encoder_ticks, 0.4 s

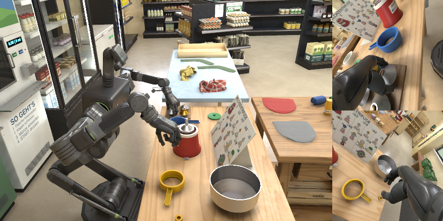R joints 146 77 -105 110 -85 80 -156, 457 -360 302, 0 0 -100, 99 17 0, 26, tips 15 26 124, 24 67 126, 6 67 125, -10 40 66, -21 39 60. L joints 119 115 -121 126 97 -52 -36, 314 389 25, 1 0 -100, -74 67 -1, 45, tips 15 -16 124, 24 -79 126, 6 -73 124, -10 -41 57, -22 -41 52. Torso joints 174. Base. Camera 664 -1227 922, -21 86 -47, 98 21 -4
3714,2929,850,3304,1081,2964,276,26,15,26,124,24,67,126,6,67,125,-10,40,66,-21,39,60,3407,3351,672,3484,3148,1457,1638,45,15,-16,124,24,-79,126,6,-73,124,-10,-41,57,-22,-41,52,174,0,0,2048

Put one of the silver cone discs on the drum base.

3715,2929,850,3304,1082,2964,275,26,15,25,124,24,68,125,7,67,125,-10,40,66,-21,39,59,3435,3347,778,3522,3185,1361,1710,29,16,-29,123,23,-70,125,6,-72,124,-10,-43,56,-22,-42,51,174,0,0,2048
